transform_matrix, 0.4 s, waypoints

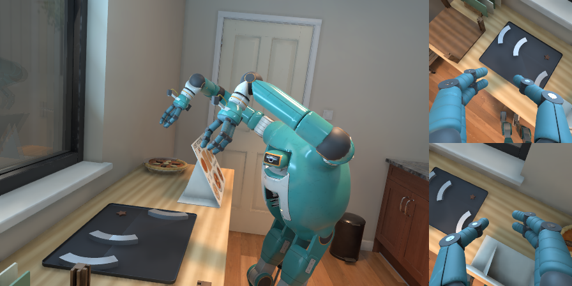R 574 -237 337, 55 -2 -84, 0 -100 2, 40, tips 0 -29 145, 12 28 146, -12 28 147. L 576 239 336, 54 4 -84, 5 -100 -1, 44, tips 0 31 145, 12 -30 146, -12 -30 147. Base. Camera 948 1040 496, -43 -89 -17, -90 42 10
right matrix: 0.837 -0.002 0.546 0.574 0.010 -1.000 -0.019 -0.237 0.546 0.021 -0.837 0.337; gripper: 0.040; thumb: 0.000 -0.029 0.145; index: 0.012 0.028 0.146; middle: -0.012 0.028 0.147
left matrix: 0.839 0.055 0.541 0.576 0.041 -0.998 0.038 0.239 0.542 -0.010 -0.840 0.336; gripper: 0.044; thumb: 0.000 0.031 0.145; index: 0.012 -0.030 0.146; middle: -0.012 -0.030 0.147
base: 0.000 0.000 0.000

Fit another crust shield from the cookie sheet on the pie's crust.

right matrix: 0.837 -0.002 0.547 0.574 0.010 -1.000 -0.018 -0.237 0.547 0.020 -0.837 0.337
left matrix: 0.839 0.055 0.541 0.576 0.041 -0.998 0.039 0.239 0.542 -0.011 -0.840 0.337; gripper: 0.043; thumb: 0.000 0.030 0.145; middle: -0.012 -0.029 0.147
base: 0.015 0.018 0.025
